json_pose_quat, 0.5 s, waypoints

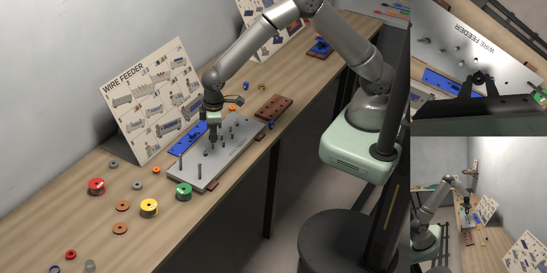R 438 378 82, 0 0 -100, -61 79 0, 28. Base. Camera -333 1532 1201, 44 -64 -63, -82 -57 0
{"arm": {"position": [0.438, 0.378, 0.082], "rotation": [0.001, 0.322, -0.947, 0.002], "gripper": 0.028}, "base": [0.000, 0.000, 0.000]}

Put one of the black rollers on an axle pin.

{"arm": {"position": [0.438, 0.381, 0.071], "rotation": [-0.001, 0.322, -0.947, 0.000], "gripper": 0.018}}
